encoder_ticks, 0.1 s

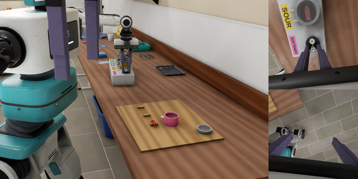R joints -10 127 38 96 -49 107 -152, 357 -362 391, 0 0 -100, 0 -100 0, 128. L joints 88 121 -92 106 91 -86 -85, 189 614 86, 0 -1 -100, 94 35 0, 24. Torso joints 362. Base. Camera 574 -839 531, -21 91 -35, 97 23 1
1938,3496,2476,3135,1491,3262,315,128,3046,3429,1004,3252,3079,1069,1082,24,362,0,0,2048

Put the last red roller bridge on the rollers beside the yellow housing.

1939,3496,2476,3135,1490,3262,315,128,3045,3430,1012,3252,3081,1062,1082,24,362,0,0,2048
